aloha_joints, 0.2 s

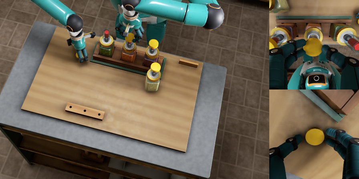R joints 115 80 -90 127 96 -75 31, 413 -206 34, 0 1 -100, 77 64 1, 49, tips 0 -34 145, 12 32 146, -12 33 147. L joints 139 50 -78 108 -59 91 -4, 377 17 220, -3 1 -100, -5 -100 0, 32, tips 0 24 145, 12 -24 146, -12 -25 146. Torso joints 396. Base. Camera 1229 186 1479, -44 -6 -90, -25 97 6
[2.433, 0.880, -1.359, 1.893, -1.022, 1.592, -0.065, 0.25, 0.000, 0.024, 0.145, 0.012, -0.024, 0.146, -0.012, -0.025, 0.146, 1.999, 1.388, -1.565, 2.209, 1.681, -1.309, 0.541, 0.39, 0.000, -0.034, 0.145, 0.012, 0.032, 0.146, -0.012, 0.033, 0.147, 0.396, 0.000, 0.000, 0.000]

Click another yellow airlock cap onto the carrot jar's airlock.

[2.416, 0.878, -1.366, 1.912, -1.040, 1.574, -0.056, 0.13, 0.000, -0.003, 0.134, 0.012, -0.004, 0.140, -0.012, -0.005, 0.140, 1.999, 1.388, -1.565, 2.208, 1.681, -1.309, 0.540, 0.39, 0.000, -0.034, 0.145, 0.012, 0.032, 0.146, -0.012, 0.033, 0.146, 0.396, 0.000, 0.000, 0.000]
